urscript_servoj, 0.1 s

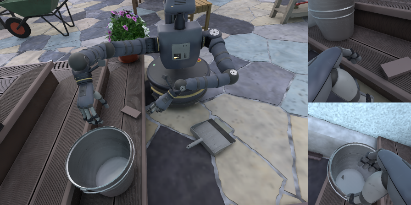R joints 117 46 -100 45 106 -70 14, 693 -425 555, 6 30 -95, 99 -17 0, 68, tips 15 5 125, 21 88 126, 4 88 125, -12 88 121, -27 90 109. L joints 72 8 -84 93 61 -43 62, 452 -223 299, -31 -49 -81, -79 61 -6, 85, tips 15 3 124, 24 -96 125, 6 -96 125, -10 -40 66, -21 -39 59. Torso joints 20. Camera 1134 -191 1044, -69 -3 -72, 5 99 -9
servoj([2.0456, 0.8098, -1.7502, 0.7838, 1.8555, -1.2279, 0.2430]) # right
rq_move(73) # right
set_thumb([0.015, 0.005, 0.125]) # right
set_index([0.021, 0.088, 0.126]) # right
set_middle([0.004, 0.088, 0.125]) # right
set_ring([-0.012, 0.088, 0.121]) # right
set_little([-0.027, 0.090, 0.109]) # right
servoj([1.2629, 0.1409, -1.4591, 1.6296, 1.0667, -0.7545, 1.0782]) # left
rq_move(30) # left
set_thumb([0.015, 0.003, 0.124]) # left
set_index([0.024, -0.096, 0.125]) # left
set_middle([0.006, -0.096, 0.125]) # left
set_ring([-0.010, -0.040, 0.066]) # left
set_little([-0.021, -0.039, 0.059]) # left
set_torso([0.020])

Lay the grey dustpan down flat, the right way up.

halt
